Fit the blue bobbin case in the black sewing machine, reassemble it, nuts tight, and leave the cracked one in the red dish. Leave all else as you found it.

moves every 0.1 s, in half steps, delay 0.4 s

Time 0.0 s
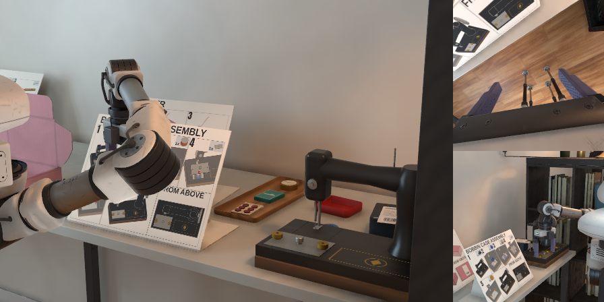C514 R442612623500600499566500425110e464578539

hold
R500496500
R500486500e500486500
R500470500e500470500
R500456500e500456500
R500446500e500452502
R500444500e498450502
R500452500e500454500
R500456500e500456500
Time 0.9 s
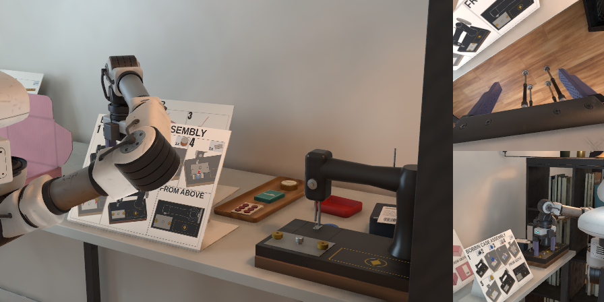C514 R443609623500600499566500425110e464576539

R500456500e500456500
R500458500e500456500
R500456500e500456500
R500460500e500458500
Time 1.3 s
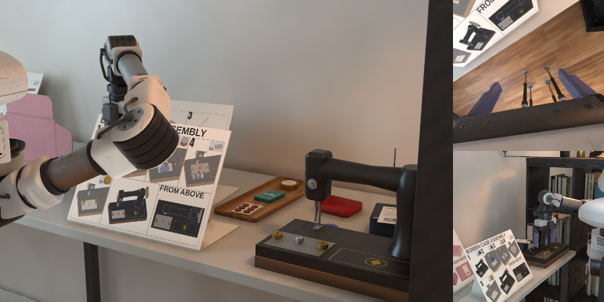C514 R442599623500600500566500425110e464566540

R500460500e500460500
R500462500e500460500
R500462500e500460498
R500472500e502464498
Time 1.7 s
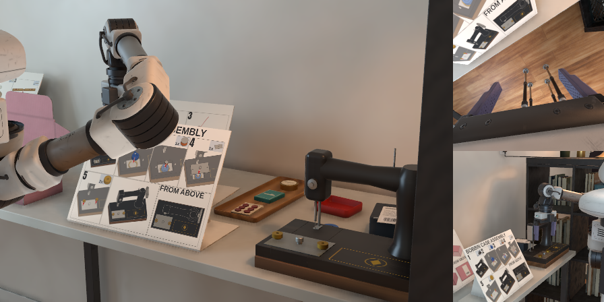C514 R443590623500600499566500425110e464557540

R500486500
hold
hold
hold
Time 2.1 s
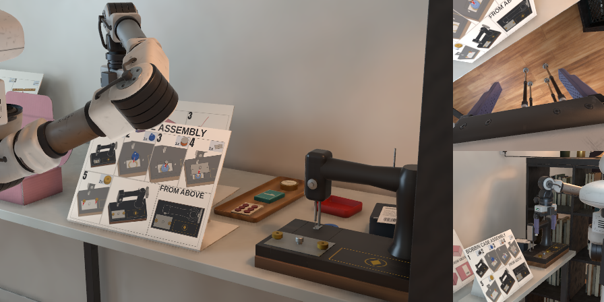C514 R442582623500600499566500425110e464548540

hold
hold
R465502516509518521491
R428504531515538543476
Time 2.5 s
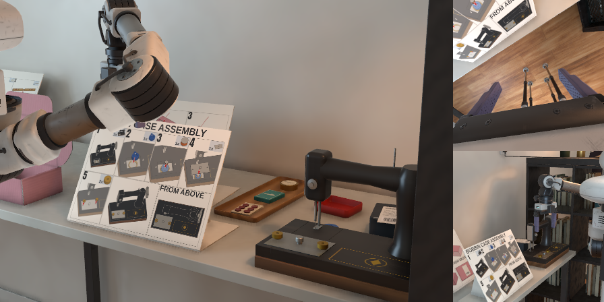C514 R443580623500600499566500425110e464546539

R397496546518556563500e509526491
R386480555515568577463e507530484
R390460559509576585500e505530480
R404444558500576588479e503530478
R424428559494574592500e500524476
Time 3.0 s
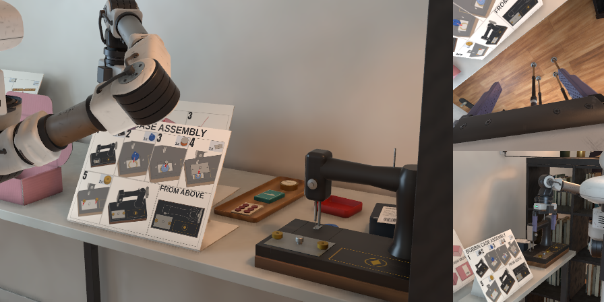C514 R436580626487599506556512418110e465548539

R444418559488572593488
R468414558482570593500
R488414557478566595492
R510416557476564597500e488506471
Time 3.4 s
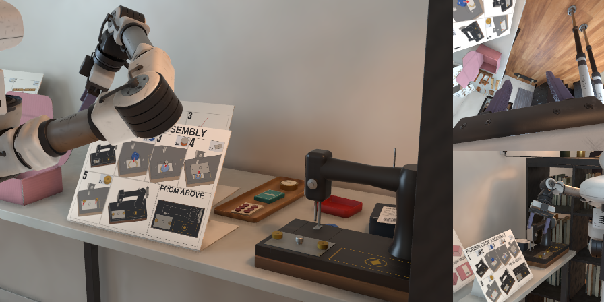C514 R414574637446579529496532405060e466553536

R529420554474560597500
R547430551472558596500
R561438546472554596500
R576454541474550595500
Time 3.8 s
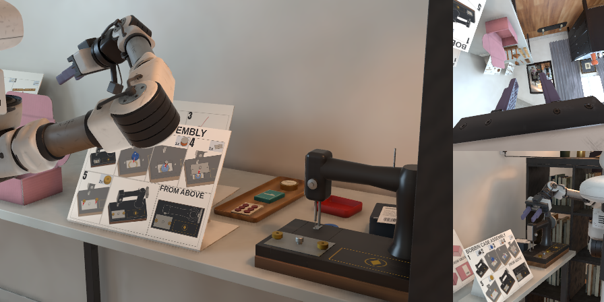C514 R407557649427542555440500420040e465556531

R586466536474548595500
R594480530474546595500
R601494522474546595500
R603510515476544593500
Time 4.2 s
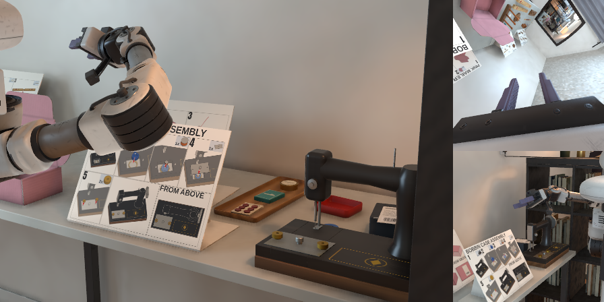C514 R415543660438509578433442454040e462556526

R604522507478544591500
R600536498480542589500
R597548492480542587500
R589558484483542583500e489500485
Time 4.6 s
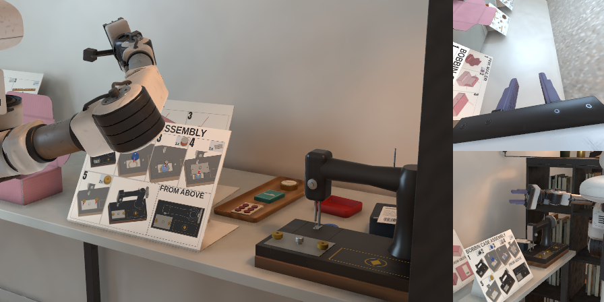C514 R433538666467493594476404485040e459555522

R584566477483542579500e491504485
R572570473485540575500e491504487
R560570470486538569500e491498489
R544556473489530553500e493498492
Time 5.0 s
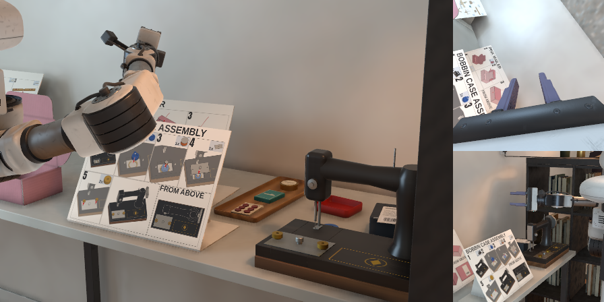C514 R454545666500497600537407497040e456554518

R527540480492520536500e494496494
R513522489497510518500e494494498
Re498498500
R500500500
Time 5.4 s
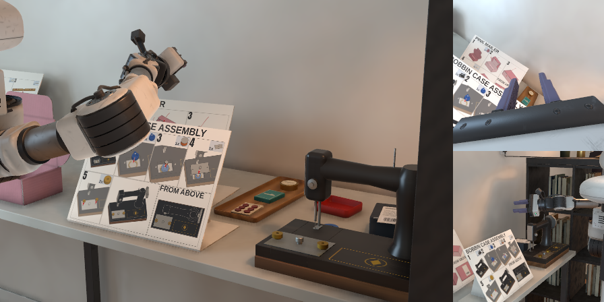C514 R469559661525515595578438489040e454555515

hold
hold
R515530483494516524500
R529564462489532549500
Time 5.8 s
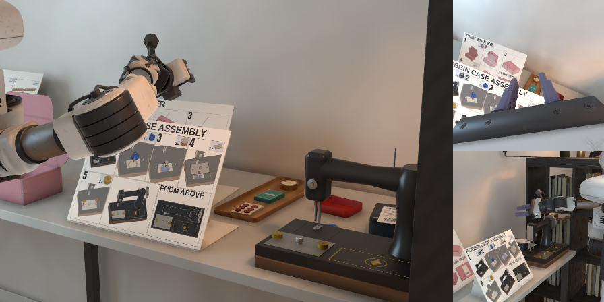C514 R472564658531523592586451483040e454555514

R532598438483548571500e485492485
R527614424481556581500e481484485
R512620411479562583500e477478484
R498618404477564579500e481486487
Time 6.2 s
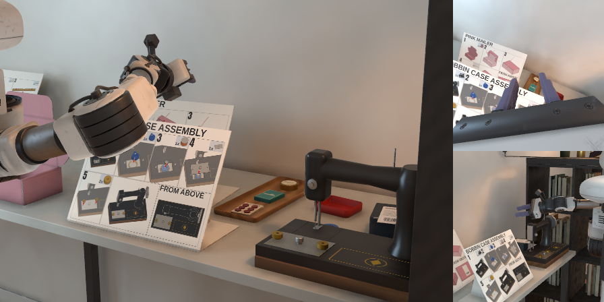C514 R473566657533526591587455481040e454555514

R481610397475564573500e491510487
R467604394471564570500e493508488
R451594389468564566500e485486491
R439582384464566562500e487490491
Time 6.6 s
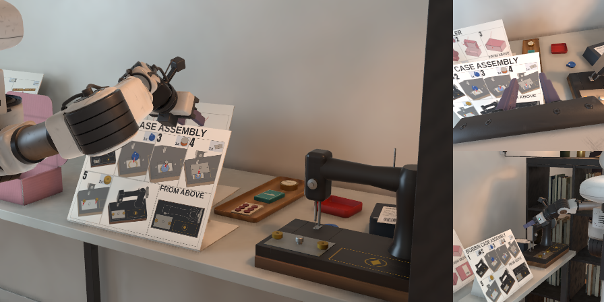C514 R478588642541557571587500450040e450553510

R427566381460564558500e491502489
R421554385460560554500
R430536403463548544500e493506490
R446520428472536530500e497512492
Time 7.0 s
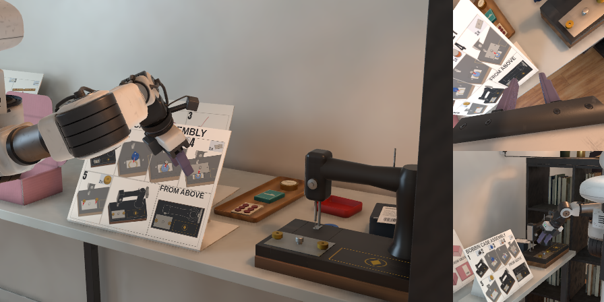C514 R472609621531586540549522416040e447554507

R470508462483518517500
hold
hold
R500500500500500500500
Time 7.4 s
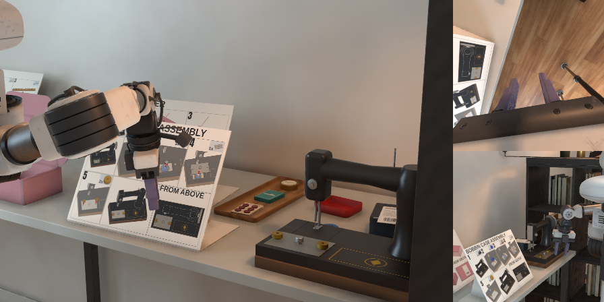C514 R458620598507599508504507400040e444554504

R500500500
B503500499
B512498496
B525496491
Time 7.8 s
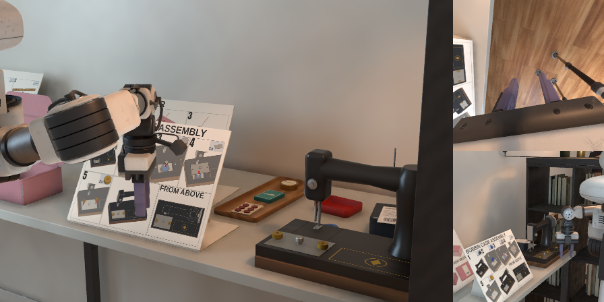C514 R454621593500600500496500400040e444555504

B538493486
B549492482
B558490479
B564489477
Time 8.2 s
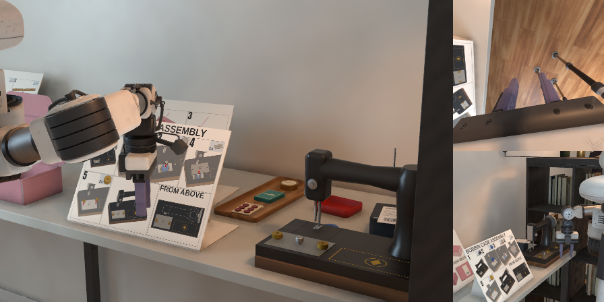C514 R455620594500600500495500400040e446555504

B567488476
B567488476
B564489477
B558490479
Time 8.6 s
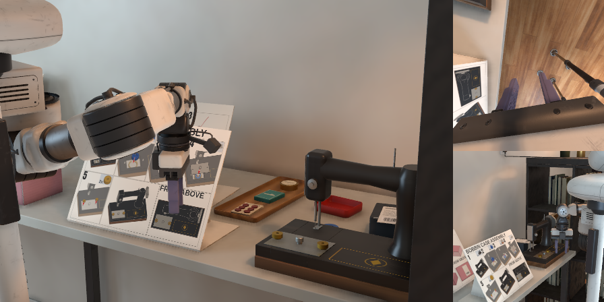C514 R474621598500600500491500400040e460555509

B549492482
B538494486
B526496491
B513498495
